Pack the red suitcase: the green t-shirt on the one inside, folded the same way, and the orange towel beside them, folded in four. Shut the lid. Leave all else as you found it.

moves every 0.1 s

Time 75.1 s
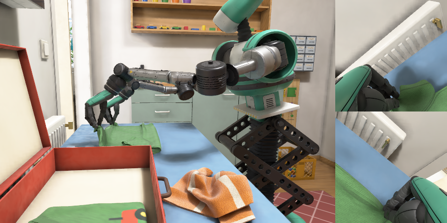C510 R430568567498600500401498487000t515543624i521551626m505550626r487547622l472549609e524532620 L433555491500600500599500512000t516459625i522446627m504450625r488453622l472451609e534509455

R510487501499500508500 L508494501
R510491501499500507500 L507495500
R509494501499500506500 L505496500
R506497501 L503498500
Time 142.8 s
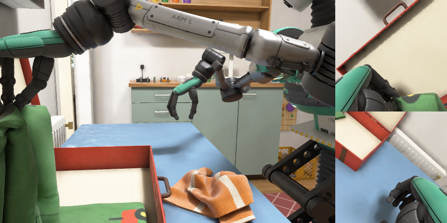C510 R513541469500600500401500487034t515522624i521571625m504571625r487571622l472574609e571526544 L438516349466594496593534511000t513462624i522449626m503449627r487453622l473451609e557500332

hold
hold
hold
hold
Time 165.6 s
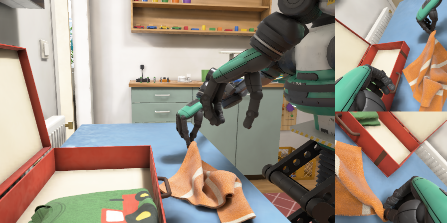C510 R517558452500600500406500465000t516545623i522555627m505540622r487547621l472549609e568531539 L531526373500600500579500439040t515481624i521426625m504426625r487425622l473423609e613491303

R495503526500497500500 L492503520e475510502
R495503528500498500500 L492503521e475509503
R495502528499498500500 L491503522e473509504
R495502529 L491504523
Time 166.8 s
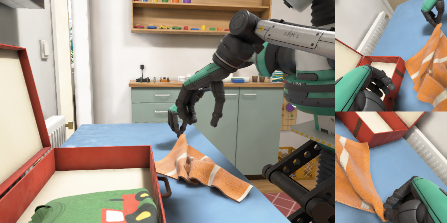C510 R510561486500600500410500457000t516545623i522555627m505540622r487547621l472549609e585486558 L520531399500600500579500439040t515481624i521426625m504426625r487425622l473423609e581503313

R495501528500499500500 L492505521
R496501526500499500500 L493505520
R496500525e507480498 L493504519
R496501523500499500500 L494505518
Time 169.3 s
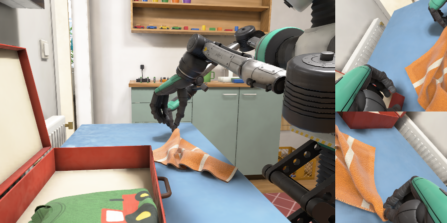C510 R506562510500600500411500454000t516545623i522555627m505540622r487547621l472549609e589468555 L502538434501600500579499438022t515470624i521433625m504433625r487431622l472429609e552509342

L482507526
L483507525
L483509524
L483510523
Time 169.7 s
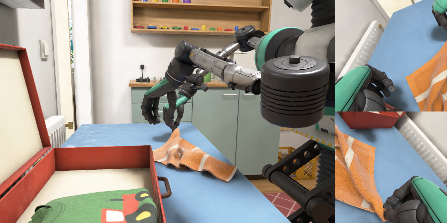C510 R506562510500600500411500454000t516545623i522555627m505540622r487547621l472549609e589468555 L495541444500600499578499438028t515474624i521432625m504432625r487431622l472429609e548510353

L483511523501501501500
L484511521
L486512519500501500500
L487514517
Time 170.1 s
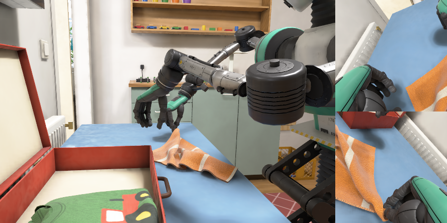C510 R506562510500600500411500454000t516545623i522555627m505540622r487547621l472549609e589468555 L489546452500600500578500437028t515474624i521432625m504432625r487431622l472429609e545511362

L488515515500501500500e497500518
L488518513500501500500
L489520512
L491523511499500499500
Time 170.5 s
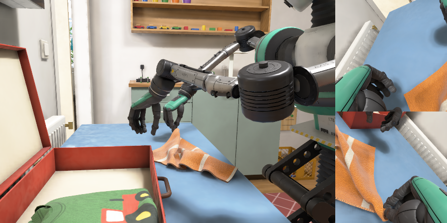C510 R506561510500600500411500454000t516545623i522555627m505540622r487547621l472549609e589468555 L484552458501600499577499436028t515474624i521432625m504432625r487431622l472429609e545512370

L492523509
L493523508
L494522506500501500500
L495519505
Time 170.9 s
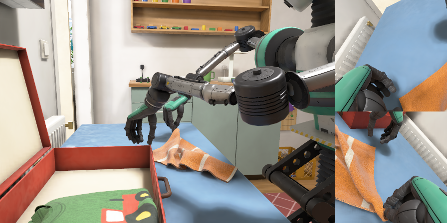C510 R506562510500600500411500454000t516545623i522555627m505540622r487547621l472549609e589468555 L481563462502600498576497436028t515474624i521432625m504432625r487431622l472429609e545515376

L496517504e499499508
L498510503500500500500
L499503501
hold
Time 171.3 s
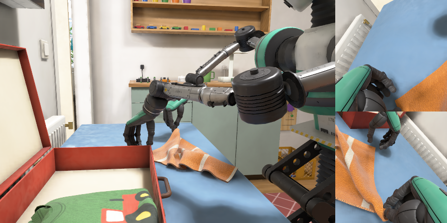C510 R506562510500600500411500454000t516545623i522555627m505540622r487547621l472549609e589468555 L480567463503600498576497435028t515474624i521432625m504432625r487431622l472429609e545514378

hold
hold
L500502500
L501505500e499497500
L501507500e498496499
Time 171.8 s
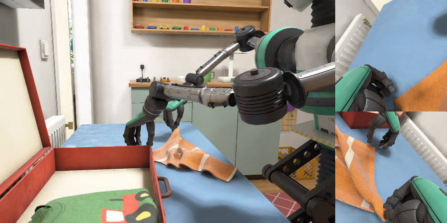C510 R506562510500600500411500454000t516545623i522555627m505540622r487547621l472549609e589468555 L480568463503600498576497435028t515474624i521432625m504432625r487431622l472429609e545514378

L501508499e498496499
L501509499
L502509500
L502508500
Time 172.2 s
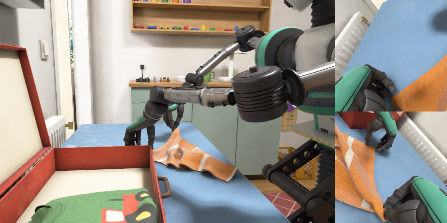C510 R506561510500600500411500454000t516545623i522555627m505540622r487547621l472549609e589468555 L480571463502600498576497435028t515474624i521432625m504432625r487431622l472429609e545514378

L501506500
L500503500
hold
hold
L501501499t501495500i500505500m500505500r500506500l500505500
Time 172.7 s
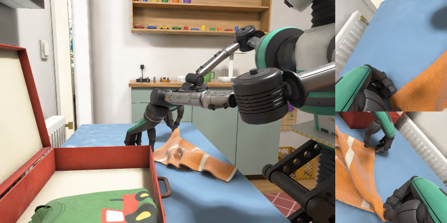C510 R506561510500600500411500454000t516545623i522555627m505540622r487547621l472549609e589468555 L480573463503600498576497435028t514475624i521432625m504432625r487431622l472429609e545515378

L502501498
L502501497i500506500m500505500r500506500l500505500
L502501498t500495500i500506500m500505500r500506500l500505500
L502502498t500496500i500506500m500505500r500506500
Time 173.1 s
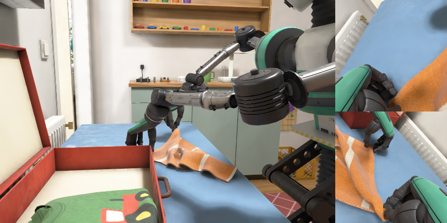C510 R506562510500600500411500454000t516545623i522555627m505540622r487547621l472549609e589468555 L481573462503600498576497435017t515470624i521438626m504438625r487439622l472435609e545515377

L503502498t500496500i500506500m500505500r500506500l500505500
L503502497t500495500i500506500m500505500r500506500l500504500
L502502497t500495500i500506500m500505500r500506500l500504500
Lt501495500i500507499m500505500r500506500l500504500
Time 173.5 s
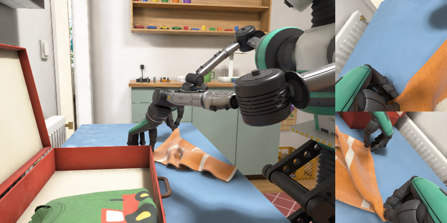C510 R506561510500600500411500454000t516545623i522555627m505540622r487547621l472549609e589468555 L482573461502600498576497435006t515465625i521445626m504444625r487446622l472441609e545515375

L501502499t500495500i500507499m500505500r500506499l500504500
Lt500494500i500507499m500506500l500505500
Lt500499499m500506499r500503500l500505500
Lt501489497i499508497m500504498l500506500
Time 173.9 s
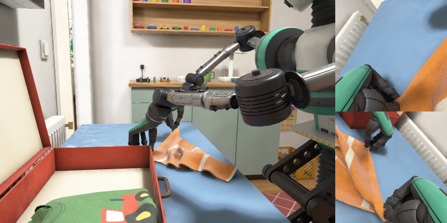C510 R506561510500600500411500454000t516545623i522555627m505540622r487547621l472549609e589468555 L482573461502600498576497435002t515465626i522448626m504448627r487452621l472447609e545515375

Lt503473490i498516494m501508496
Lt505459481i497522490m501511494
Lt506455476i496524488m501512493
hold
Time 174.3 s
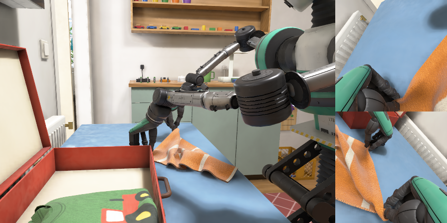C510 R506561510500600500411500454000t516545623i522555627m505540622r487547621l472549609e589468555 L482573461502600498576497435000t514464625i522449626m502449626r487453622l472451609e545515375

Li496525487m503513493
Lt507456476
hold
Lm503515492
hold
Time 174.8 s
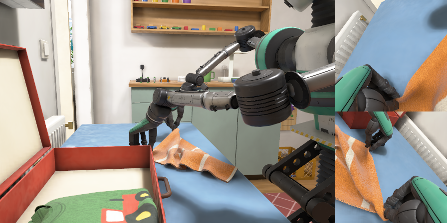C510 R506561510500600500411500454000t516545623i522555627m505540622r487547621l472549609e589468555 L482573461502600498576497435000t514461625i522447626m504448627r487453622l472451609e545515375

hold
hold
R499497499 L501497499
R497494498 L502492498500499500500
R496491497 L502487498500498501500
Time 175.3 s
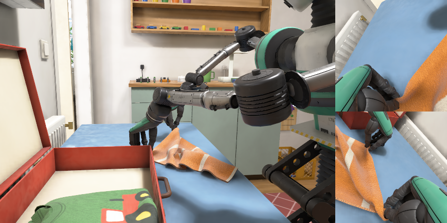C510 R506561510500600500411500454000t516545623i522555627m505540622r487547621l472549609e590468555 L482572461502600498576497436000t515461625i522447626m505448627r487453622l472451609e545515374

R496490497 L503483498501498501500
R496489497 L504480498501498501500
R495488497 L505479497501497501500
R494487496 L505478497501496501500
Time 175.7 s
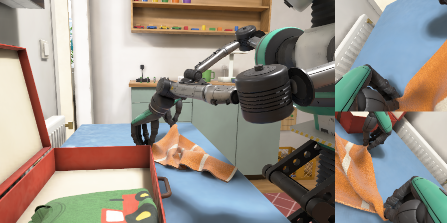C510 R504556509500600500411500454000t516545623i522555627m505540622r487547621l472549609e590467555 L484565460501600500578499438000t515461625i522447626m505448627r487453622l472451609e545513371

R493487496500499500500 L506477496501496501500e498489490
R493486496 L507476496500496501500
R493485497500499500500 L509477494500495500500
R494485497500499500500 L510477494500494500500
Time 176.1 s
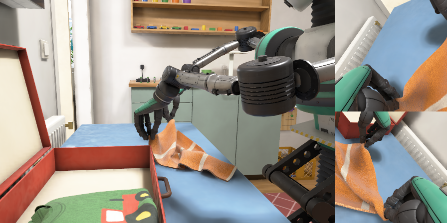C510 R501551507500600500412500453000t516545623i522555627m505540622r487547621l472549609e590468555 L486556458499600500582501443000t515461625i522447626m505448627r487453622l472451609e544509367

R494486497 L510478494500494499500
R494487497500499500500 L510479494500495500500
R494488497500499500500 L511481494500496500500
R494488497 L511483494500496500500
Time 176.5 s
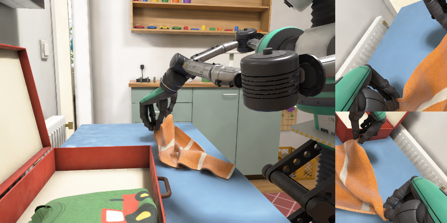C510 R499546506500600500412500452000t516545623i522555627m505540622r487547621l472549609e589470556 L491547456499600500586501449000t515461625i522447626m505448627r487453622l472451609e544506364

R495489498500499501500 L510485494500496499500
R496491499e498499499 L509487495500497499500
R496492499 L508489495499497500500
L505493497
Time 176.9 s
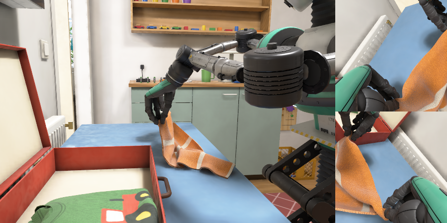C510 R497542505500600500413500451000t516545623i522555627m505540622r487547621l472549609e589470556 L494542454500600500589500453000t515461625i522447626m505448627r487453622l472451609e544504361

hold
hold
hold
hold
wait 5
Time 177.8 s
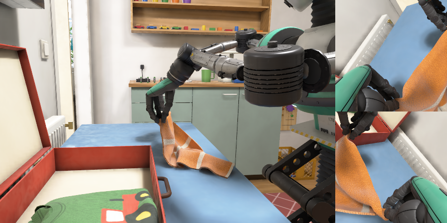C510 R497542505500600500413500451000t516545623i522555627m505540622r487547621l472549609e589470556 L495542453500600500589500454000t515461625i522447626m505448627r487453622l472451609e544504361

R500493499 L502494499501499500500
R500487498499499501500 L503488498501499501500
R500482497 L505483497501498502500e499490494
R500482497499499502500 L506481496
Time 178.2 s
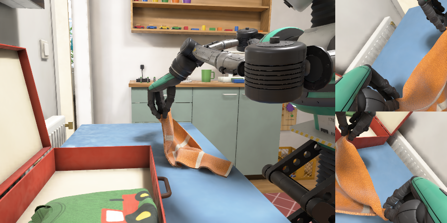C510 R496537504499600499413498450000t516545623i522555627m505540622r487547621l472549609e590469556 L496537453498600501590502456000t515461625i522447626m505448627r487453622l472451609e544502360

R499479497499500502500 L505479496501498502500
R499477498498500502500 L505477496501498502500
R500475497498499502500 L506475496501497503500i496528486
R500474497498499503500 L507473496501497503500
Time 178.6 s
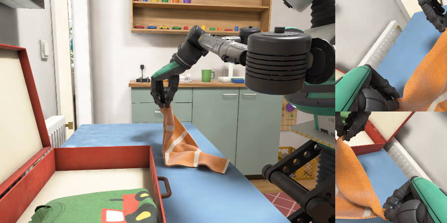C510 R496528503495600497414494449000t516545623i522555627m505540622r487547621l472549609e592467555 L498528451495600502591506459000t515461625i522447626m505448627r487453622l472451609e544498358

R500472496499499503500 L507472495501497503500
R500471497498499503500 L507471495501497502500
R500469497498499503500 L507470495501498503500
R500468497498499503500e506495499 L506469495502497503500e501484497
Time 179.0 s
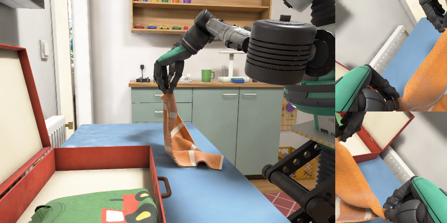C510 R496516502491599495415490449000t515545623i522555627m505540622r487547621l472549609e595466555 L500516449490599504592510462000t515461625i522447627m505448627r487453622l472451609e544494357

R500467496498499503500 L506468496502497503500
R501467496498499503500 L505467496501497503500
R501468497498499503500 L505468496501498504500
R501468498498500504500 L505467496501498504500
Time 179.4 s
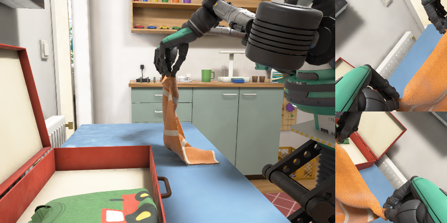C510 R496503500487599492416485448000t515545623i522555627m505540622r487547621l472549609e597465555 L502503447485599505593516466000t515461625i522447627m505449627r487453622l472451609e544488356

R501468497497500504500 L505468496501498504500
R501468497497500504500e504498499 L505467497502499504500
R502469497497499503500e502498499 L504469497502499504500
R502470498498499503500 L503470497501499504500
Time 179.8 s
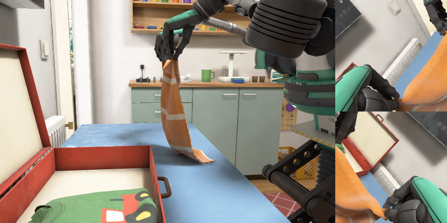C510 R497490499482598488417479448000t515545623i522555627m505540622r487547621l472549609e598464555 L504491446480598507592521468000t515461625i522447627m505449627r487453622l472451609e544483356

R502471498498499504500 L503470497501499504500
R502473498498500503500 L503472497501499504500e503483500
R502474498498500503500 L503474497501499503500
R502475499498500503500 L503476497501499503500
